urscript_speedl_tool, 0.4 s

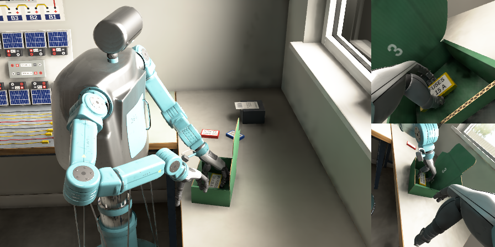R -2 964 1242, 0 100 0, 74 0 68, 96, tips 15 -12 123, 21 105 124, 4 106 126. L 96 1068 1455, -1 100 0, -98 -1 20, 40, tips 15 -18 124, 21 -72 125, 4 -73 125. Base. Camera 1898, -1 48 88, 100 2 0

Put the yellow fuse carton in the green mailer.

speedl(in_tool([0.000, 0.000, 0.000, 0.00, 0.00, 0.00]), a=5) # right
rq_move(0) # right
set_thumb([0.000, 0.000, 0.000]) # right
set_index([0.000, 0.000, 0.000]) # right
set_middle([0.000, 0.000, 0.000]) # right
speedl(in_tool([0.001, 0.002, 0.020, 0.00, 0.00, 0.00]), a=5) # left
rq_move(139) # left
set_thumb([-0.002, 0.034, 0.004]) # left
set_index([0.000, -0.024, 0.004]) # left
set_middle([0.000, -0.014, 0.003]) # left
set_base([0.000, 0.000, 0.000])
